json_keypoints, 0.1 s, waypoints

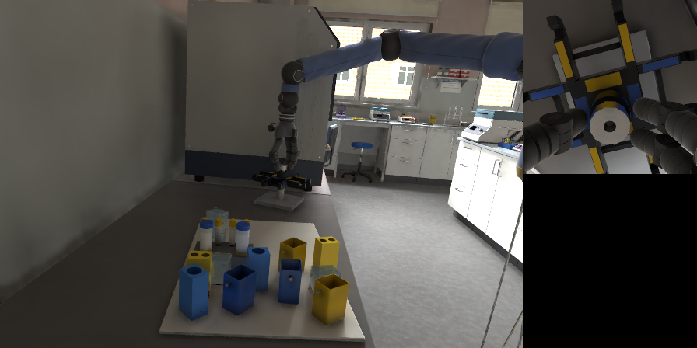R 752 -644 156, 1 0 -100, -70 -71 -1, 41, tips 0 -32 177, 15 31 178, -15 31 178. Base. Camera 922 786 463, -6 -97 -24, -100 4 7
{"arm": {"points": [751.6, -644.4, 276.4, 773.7, -622.5, 156.6, 730.9, -665.7, 156.3], "thumb": [0.0, -32.3, 176.5], "index": [15.2, 31.0, 178.0], "middle": [-15.2, 30.9, 177.9]}, "base": [0.0, 0.0, 0.000]}

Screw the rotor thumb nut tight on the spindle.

{"arm": {"points": [751.2, -644.0, 276.4, 767.3, -618.0, 156.4, 735.9, -670.1, 156.3], "thumb": [0.0, -32.1, 176.5], "index": [15.2, 30.6, 178.0], "middle": [-15.2, 30.2, 177.8]}, "base": [0.0, 0.1, 0.000]}
